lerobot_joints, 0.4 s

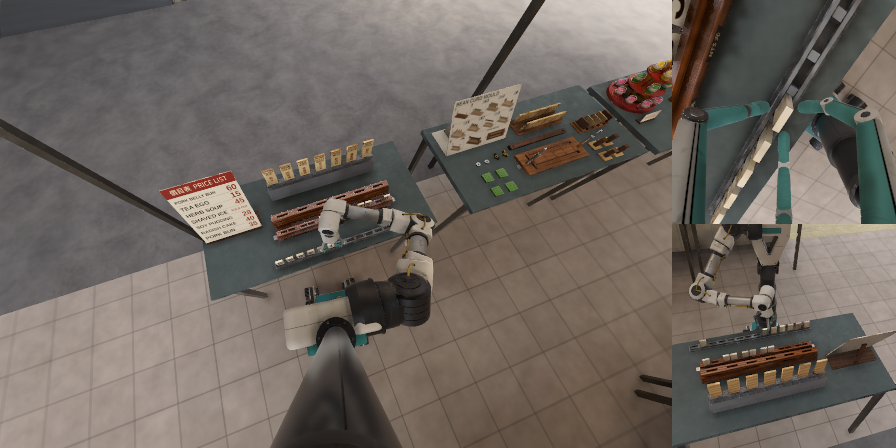R joints 45 35 -69 116 -126 98 63, 343 -51 61, 0 0 -100, -99 -14 0, 40, tips 0 -27 200, 23 13 199, -23 13 200. Torso joints 479. Base. Camera 32 -18 1158, 35 -7 -93, -20 -98 0
{"j1.pos": 44.8, "j2.pos": 34.7, "j3.pos": -68.5, "j4.pos": 115.7, "j5.pos": -126.0, "j6.pos": 98.5, "j7.pos": 62.9, "grip.pos": 23, "thumb_x.pos": 0.0, "thumb_y.pos": -26.8, "thumb_z.pos": 199.6, "index_x.pos": 22.7, "index_y.pos": 13.0, "index_z.pos": 199.4, "middle_x.pos": -22.7, "middle_y.pos": 12.9, "middle_z.pos": 199.8, "t1.pos": 479.0, "forward.pos": 0.0, "left.pos": 0.0, "turn_left.pos": 0.0}

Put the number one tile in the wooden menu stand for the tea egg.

{"j1.pos": 44.4, "j2.pos": 34.8, "j3.pos": -68.7, "j4.pos": 115.4, "j5.pos": -126.4, "j6.pos": 97.9, "j7.pos": 62.7, "grip.pos": 21, "thumb_x.pos": 0.0, "thumb_y.pos": -24.8, "thumb_z.pos": 200.6, "index_x.pos": 20.7, "index_y.pos": 12.0, "index_z.pos": 200.4, "middle_x.pos": -20.7, "middle_y.pos": 11.9, "middle_z.pos": 200.8, "t1.pos": 479.1, "forward.pos": 0.0, "left.pos": 0.2, "turn_left.pos": 0.0}
